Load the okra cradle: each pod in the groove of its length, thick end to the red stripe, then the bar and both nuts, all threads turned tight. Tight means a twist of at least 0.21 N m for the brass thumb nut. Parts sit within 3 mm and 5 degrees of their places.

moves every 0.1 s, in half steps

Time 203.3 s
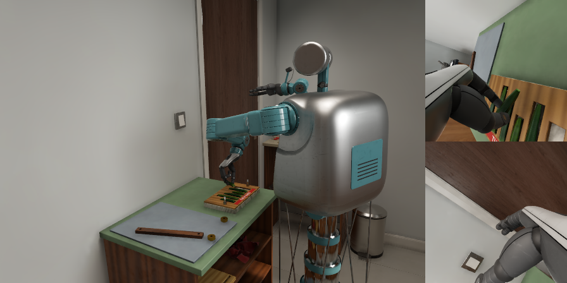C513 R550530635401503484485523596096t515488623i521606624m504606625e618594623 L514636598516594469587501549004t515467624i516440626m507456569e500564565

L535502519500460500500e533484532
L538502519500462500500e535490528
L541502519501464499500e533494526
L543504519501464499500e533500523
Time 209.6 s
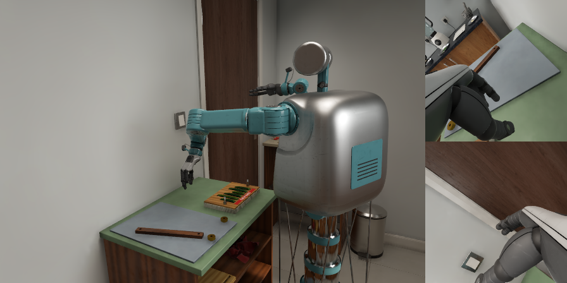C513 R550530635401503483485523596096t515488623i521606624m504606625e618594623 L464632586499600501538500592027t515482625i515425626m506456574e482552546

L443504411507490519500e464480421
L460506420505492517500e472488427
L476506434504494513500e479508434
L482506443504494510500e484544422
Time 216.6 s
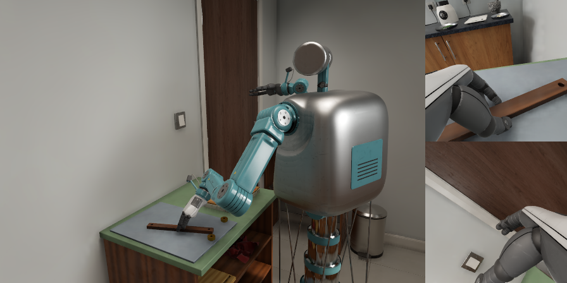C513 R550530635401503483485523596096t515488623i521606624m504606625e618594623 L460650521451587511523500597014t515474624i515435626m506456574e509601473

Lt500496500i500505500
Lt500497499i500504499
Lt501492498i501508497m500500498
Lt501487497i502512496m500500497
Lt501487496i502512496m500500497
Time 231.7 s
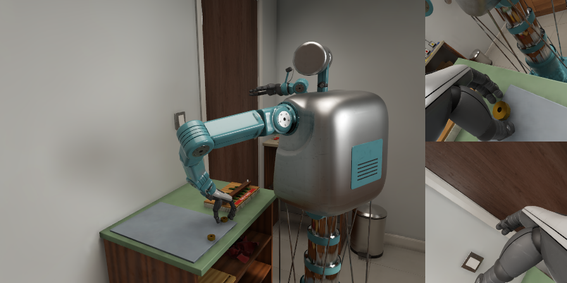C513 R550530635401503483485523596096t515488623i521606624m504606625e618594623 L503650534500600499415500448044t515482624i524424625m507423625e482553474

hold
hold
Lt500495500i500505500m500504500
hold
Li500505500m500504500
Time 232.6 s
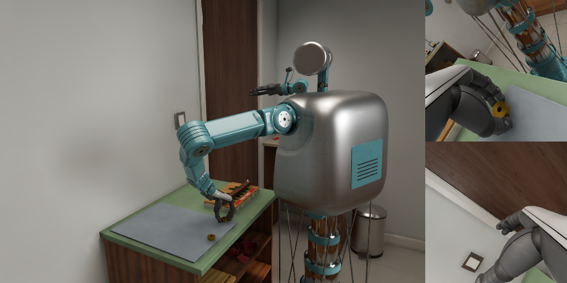C513 R550530635401503483485523596096t515488623i521606624m504606625e618594623 L503650534500600499415500448027t516474624i524434626m506432625e482553474

Lt500496500i500505500m500504500
Lt500501500i500501500m500504500
Lt500499499i499502499m500499500
Lt500494499i499503499m500501500
Lt501489498i499505499m500502499
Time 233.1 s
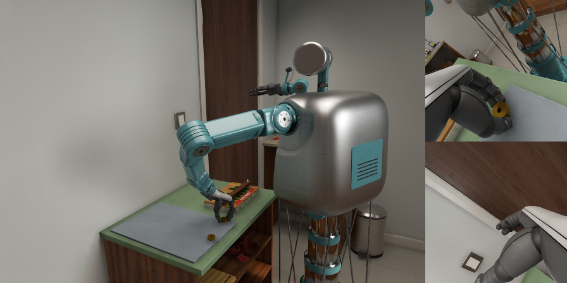C513 R550530635401503483485523596096t515488623i521606624m504606625e618594623 L503650534500600499415500448025t515474624i524436625m506433625e482553474

L501488504t501489498m500504499
L504466510i499506498m500505498
L512448530500498500500t500490497i499507498
L523440553500494500500
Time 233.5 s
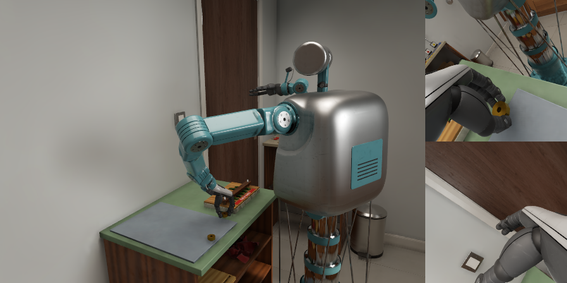C513 R550530635401503483485523596096t515488623i521606624m504606625e618594623 L505644537500600499415500447023t515472624i524436625m507434625e481549475

L533442576501488499500t501488497i499507498m500505498
L540452592501480499500
L540464594500470500500
L537472591500462500500
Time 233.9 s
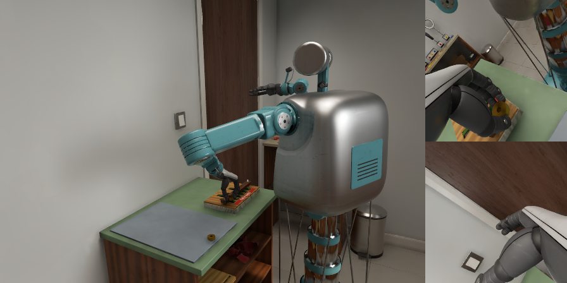C513 R550530635401503483485523596096t515488623i521606624m504606625e618594623 L512634555500600500423500436022t515472624i524436625m507434625e482562476

L533480581500460500500
L529486569501458499500
L525490559501458499500
L523492553501458499500
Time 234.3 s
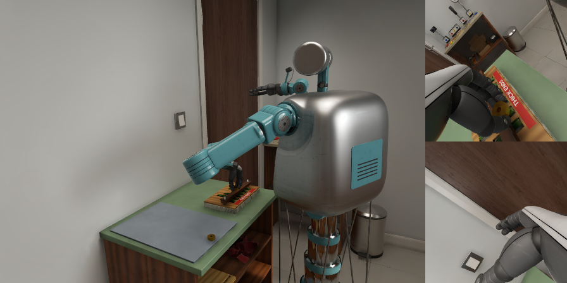C513 R550530635401503484485523596096t515488623i521606624m504606625e618594623 L518631568500600500442500419022t515472624i524436625m507434625e485578482

L521494551500460500500e525568535
L520494547500460500500e530570538
L520496544501460501500e532564539
L517496541501458501500
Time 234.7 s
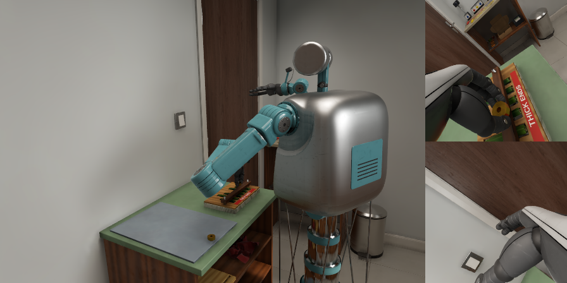C513 R550530635401503484485523596096t515488623i521606624m504606625e618594623 L523630580500600500472500404022t515472624i524436625m507434625e491592490

L517496541500458500500
L517498541500460500500
L517498541500460500500
L517500539500460500500
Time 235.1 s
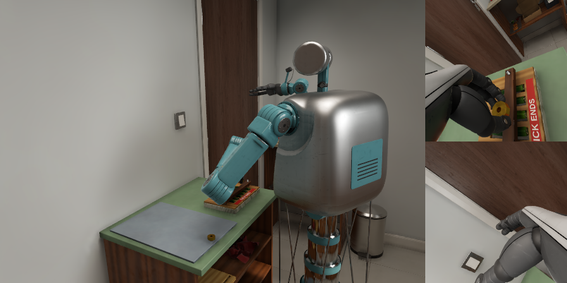C513 R550530635401503484485523596096t515488623i521606624m504606625e618594622 L526629588500600500498500400022t515472624i524436625m507434625e499604501

L517500539501460501500
L517500539501460501500
L516498540500460500500
L516500540500460500500
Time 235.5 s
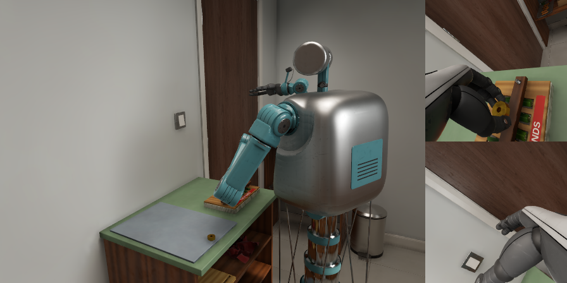C513 R550530635401503484485523596096t515488623i521606624m504606625e618594622 L530629597500600500531500405022t515472624i524436625m507434625e509612514

L519502540500462500500
L519502543501462501500
L519502543501460501500
L517504544500462500500
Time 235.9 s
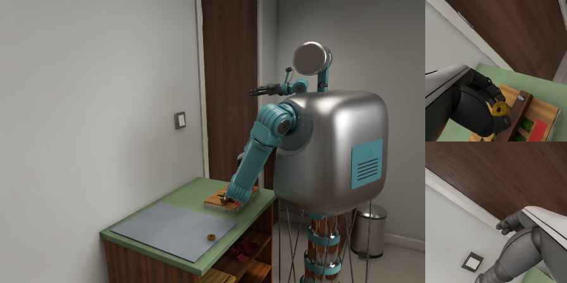C513 R550530635401503484485523596096t515488623i521606624m504606625e618594622 L534630606500600501557501418022t515472624i524436625m507434625e520615527

L517506541500468500500
L516506534500476500500
L511504523500484500500t503488497
hold
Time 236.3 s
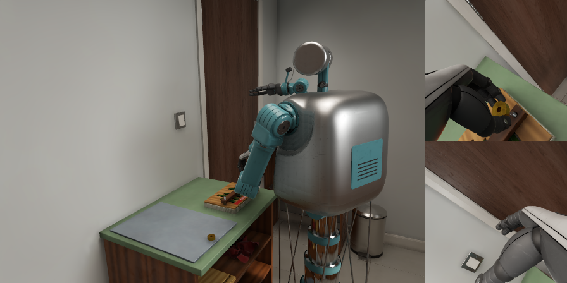C513 R550530635401503484485523596096t515488623i521606624m504606625e618594622 L537631613500600500571500430022t515472624i524436625m507434625e528615536

hold
hold
L501508499
L503514500
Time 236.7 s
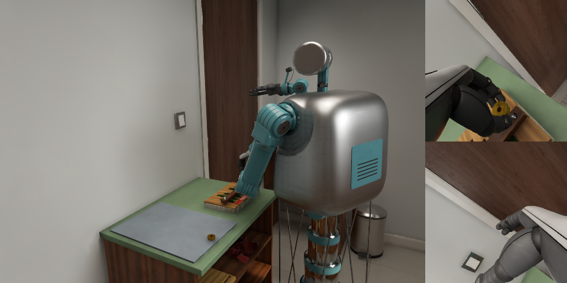C513 R550530635401503483485523596096t515488623i521606624m504606625e618594622 L537631613500600500572500430022t516473624i524436625m507434625e529615536

L501516501
L500514500
L500510500
L500506500
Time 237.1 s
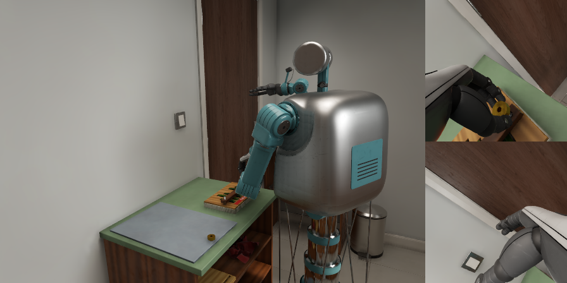C513 R550530635401503483485523596096t515488623i521606624m504606625e618594622 L537634613500600500572500430022t516473624i524436625m507434625e529616534

Lt500488497m499505499
hold
hold
hold
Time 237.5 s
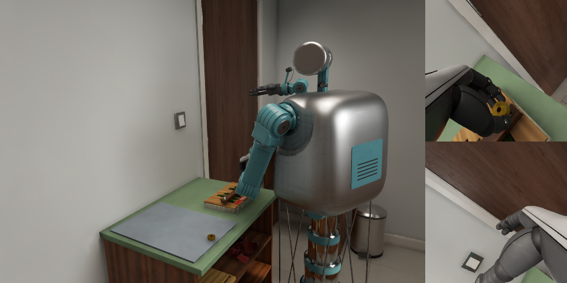C513 R550530635401503483485523596096t515488623i521606624m504606625e618594622 L537635613500600500572500430022t516472624i524436625m506435625e529616534

L500502500
L500506500
L500508500
L500508500
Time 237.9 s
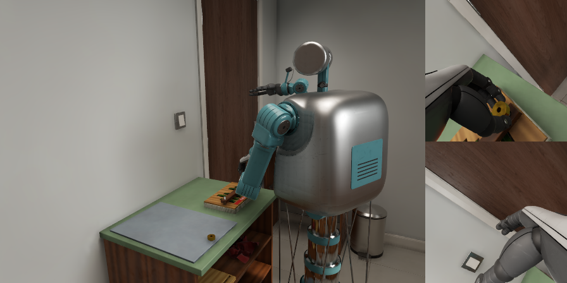C513 R550530635401503483485523596096t515488623i521606624m504606625e618594622 L537636613500600500572500430022t516472624i524436625m506434625e529616534

L500508500
L500508500
L500508500
hold
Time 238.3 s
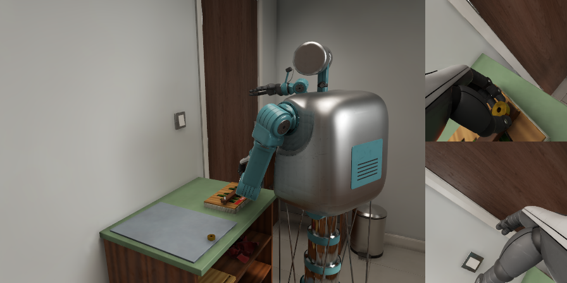C513 R550530635401503483485523596096t515488623i521606624m504606625e618594622 L537637613500600500572500430022t516472624i524436625m506434625e529616533

hold
hold
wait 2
L500500500499510501500
L500500500499522501500
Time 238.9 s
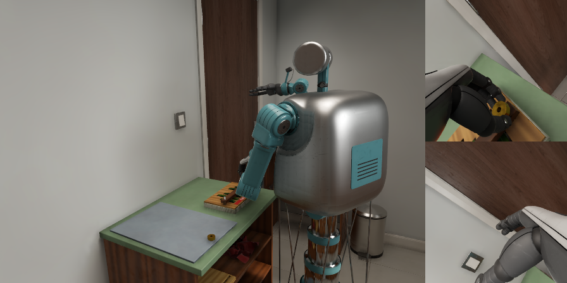C513 R550530635401503483485523596096t515488623i521606624m504606625e618594622 L537638614500600500571500430022t516472624i524436625m506435625e529616533

L500498500500542500500e457492481
L499500499500560500500
L499500499500582500500
L499500499499598499500
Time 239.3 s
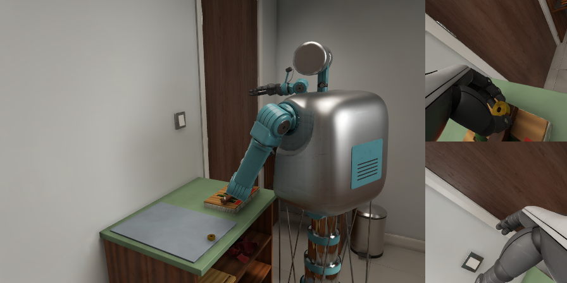C513 R550530635401503483485523596096t515488623i521606624m504606625e618594622 L537638613499600500535500406022t516472624i524436625m506435625e517614528

L500500497499606499500
L500500497499608499500t499488497
L499500499499608499500
L499500499499606499500
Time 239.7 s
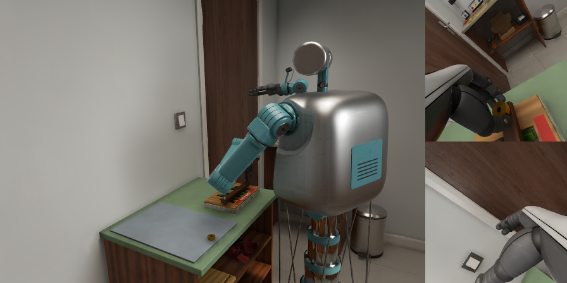C513 R550530635401503483485523596096t515488623i521606624m504606625e618594622 L537638613499600499459499409022t515472624i524436625m506434625e501603527

L499500499499606499500
L497500500499608499500
L497500500499608499500
L499500499500608500500
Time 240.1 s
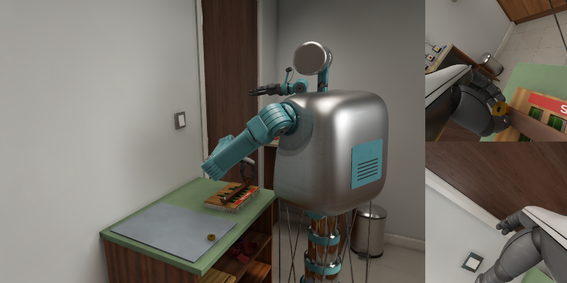C513 R550530635401503484485523596096t515488623i521606624m504606625e618594622 L537638613499600500407499463022t515472624i524436625m506434625e497594539

L500500500500608500500
L499500501500608500500
L500500500499608501500
L500498500499604501500e546442586
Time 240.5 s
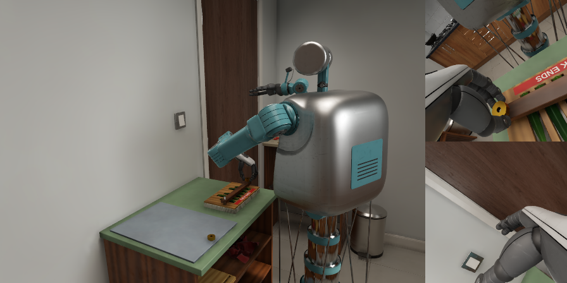C513 R550530635401503484485523596096t515488623i521606624m504606625e618594622 L537638613500600500408500539022t515472624i524436625m506434625e505586558

L500498500499588501500e538444569
L499498501500566500500e530458549
L500498500500536500500
hold
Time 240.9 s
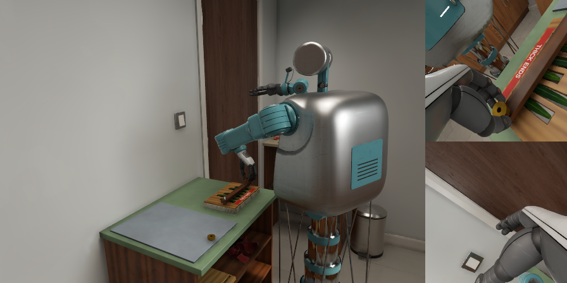C513 R550530635401503484485523596096t515488623i521606624m504606625e618594623 L537638613500600500437501578022t515472624i524436625m506435625e511578568

L500498500501502501500
hold
hold
L500500500t500494499i500503500m500503499
L501500501500498500500t499500500i500501500m500501500
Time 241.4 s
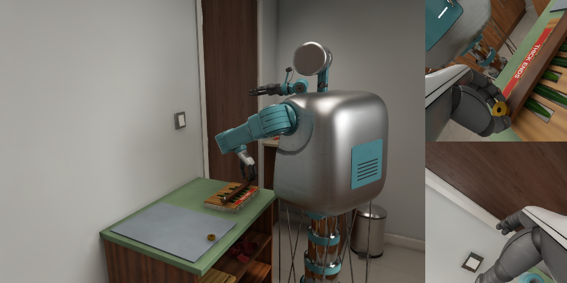C513 R550530635401503483485523596096t515488623i521606624m504606625e618594623 L537638613500600500438500578022t515472624i524436625m506434625e511578568

L501500501500494500500t500501500i500499500m500499500
L501500501500488500500t500501500i500498500m500498500
L501500501500474500500t500502500i500498500m500497500
L500500500500458500500t500503500i500497500m500497500
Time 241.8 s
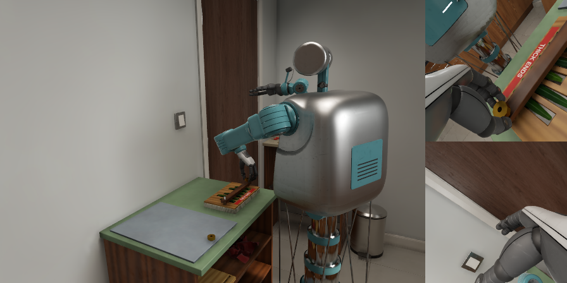C513 R550530635401503483485523596096t515488623i521606624m504606625e618594623 L537638613500600500430500572027t515475625i525434626m506432625e510578567

L500500500500432500500t500504500i499497500m500497500
L499502499501410499500t500502500e441524432
L499500499501398499500i500497500
L499500499501396499500
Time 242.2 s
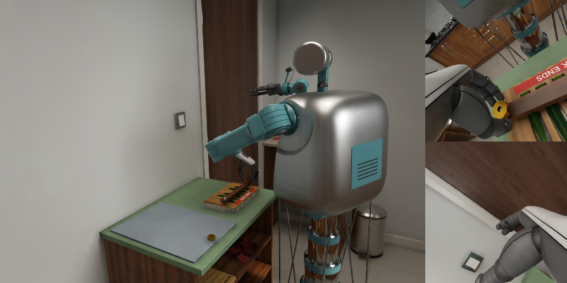C513 R550530635401503483485523596096t515488623i521606624m504606625e618594622 L537638613499600500402499520033t515477624i524430626m506430625e499583554

L501500499501396499500m501500500
L500500500501396499500
L500500500500396497500
L501500499500396497500
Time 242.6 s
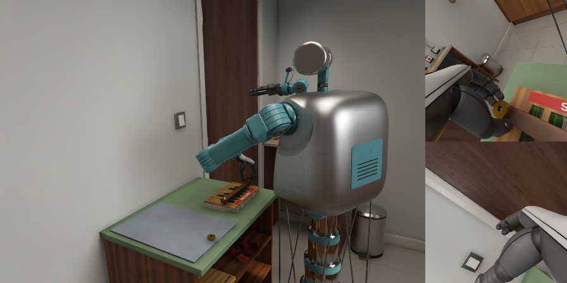C513 R550530635401503483485523596096t515488623i521606624m504606625e618594622 L537638613499600500415499447033t515477624i524429626m506429625e491588537

L501500499501396499500
L503500500501396499500
L501498501501396499500
L500498503500394500500
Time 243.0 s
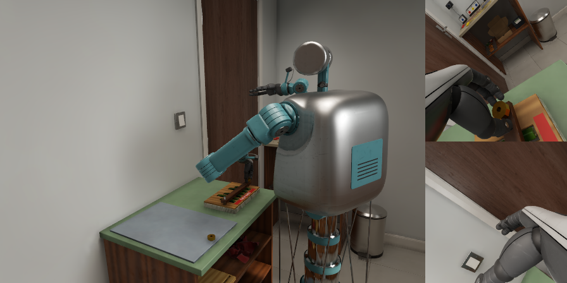C513 R550530635401503483485523596096t515488623i521606624m504606625e618594622 L537638613500600500473500404033t515477624i524429626m507429625e493595528

L499500501500394500500
L499500501500398500500e567552527
L500500500501414501500
L500500500500434503500
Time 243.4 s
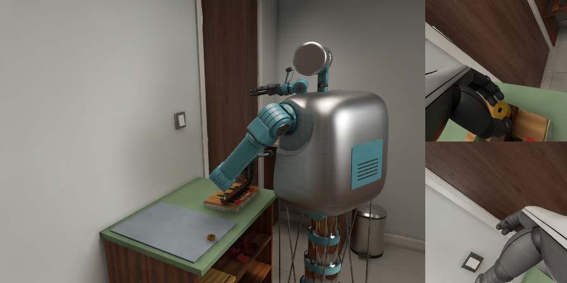C513 R550530635401503483485523596096t515488623i521606624m504606625e618594623 L537638613501600501542500409033t515477624i524429626m507429625e506606532

L500502500499462501500
hold
hold
hold
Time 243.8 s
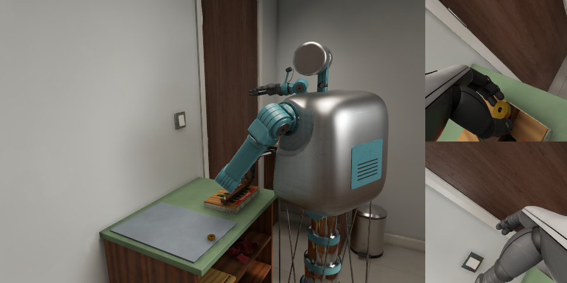C513 R550530635401503483485523596096t515488623i521606624m504606625e618594623 L537638613500600500557500418033t515477625i524429626m507429625e510608534

hold
L500502500t501494500i500507500m500505500
hold
L499502499499502501500i499507500m500505500
Lt500500499i499507500
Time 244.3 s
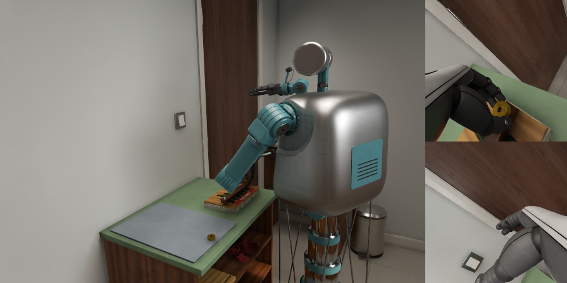C513 R550530635401503483485523596096t515488623i521606624m504606625e618594623 L537638613500600500556500417025t515474625i524435626m507433626e510607535

L500502500499504499500t500497499i499503499m500502499
L500502500499504499500t500492498i499505498m500504498
L500500497500508500500t501487497i499506497m500505498
L500500497500516500500
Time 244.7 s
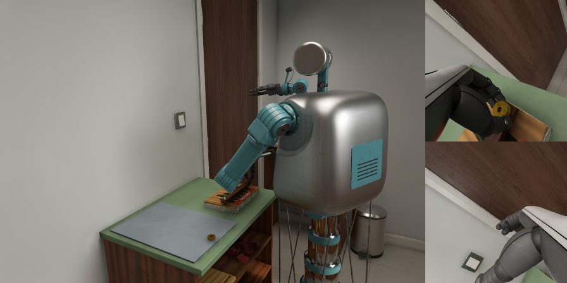C513 R550530635401503483485523596096t515488623i521606624m504606625e618594623 L537638613500600499554499416023t516473624i524436626m507434625e509607534

L500500500500532500500t500488497i499507498
L500500500500550500500e454474480
L500500500500576500500
L499500499499596499500
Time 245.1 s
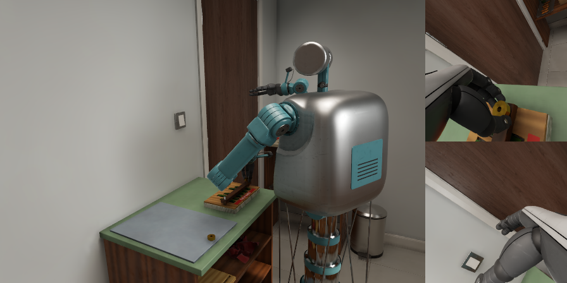C513 R550530635401503483485523596096t515488623i521606624m504606625e618594623 L537638613499600499520499402022t516472624i524436625m507434625e501602530

L499500499499604499500
L499500499499606499500
L499500499499606499500
L499500499500604497500
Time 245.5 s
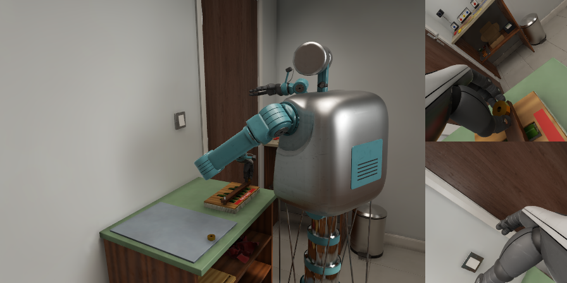C513 R550530635401503484485523596096t515488623i521606624m504606625e618594623 L537638613499600499447498415022t515472624i524435626m507434625e490590531

L499500499500602497500
L500500500499604499500
L500500500499608501500
L500500500500608500500
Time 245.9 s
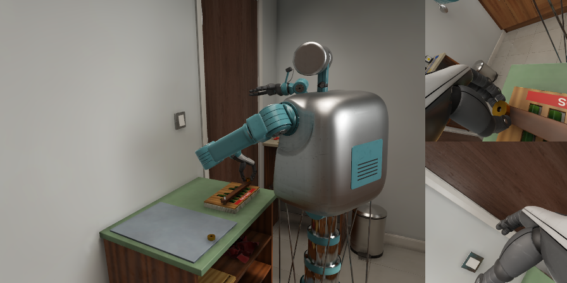C513 R550530635401503484485523596096t515488623i521606624m504606625e618594623 L537638613499600499403499475022t515472624i524435626m507434625e492585544

L500500500499608499500
L500500500500608500500
L500500500500608500500
L500500500499606501500
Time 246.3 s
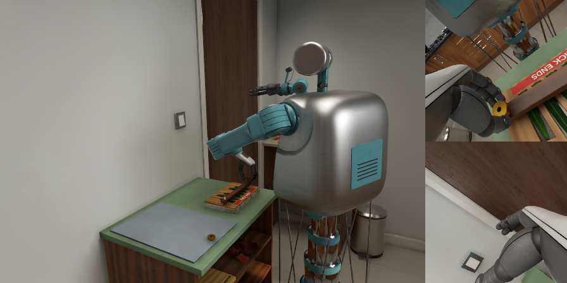C513 R550530635401503484485523596096t515488623i521606624m504606625e618594623 L537638613501600500413501550022t515472624i524436626m507434625e504580562

L501500499500606503500
L501500499501604501500e559462557
L500500500499590501500
L500498500499568501500
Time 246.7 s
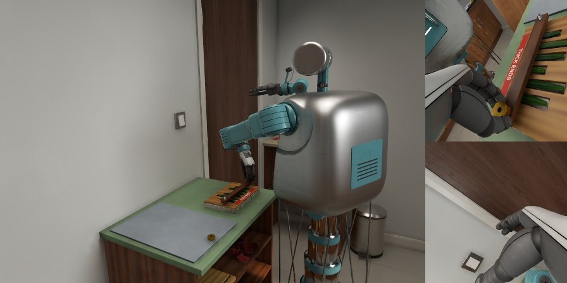C513 R550530635401503484485523596096t515488623i521606624m504606625e618594623 L537638613500600499468501595022t515473624i524436625m507435625e517573573

L500498500501540501500
hold
hold
L500500500500500500500
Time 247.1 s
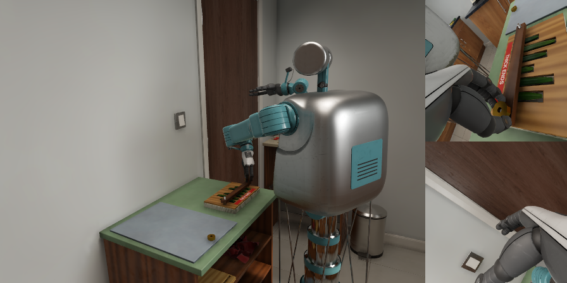C513 R550530635401503483485523596096t515488623i521606624m504606625e618594623 L537638613500600500485500599023t515473624i524436625m507435625e519573574

hold
hold
Lt499493499i500503499m500503499
L500500500500498500500t500499500i500501500m500501500
L500500500500494500500t500501500i500499500m500499500
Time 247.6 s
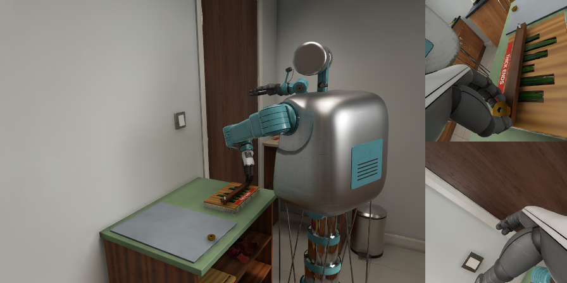C513 R550530635401503483485523596096t515488623i521606624m504606625e618594623 L537638613500600499484501599024t515474624i524436626m507434625e519573575

L500500500500488500500t500501500i500498500m500498500
L500500500500474500500t500502500i500498500m500498500
L500500500500458500500t500502500i500497500m500497500
L499500499500430500500t500503500i500497500m500497500e460508475
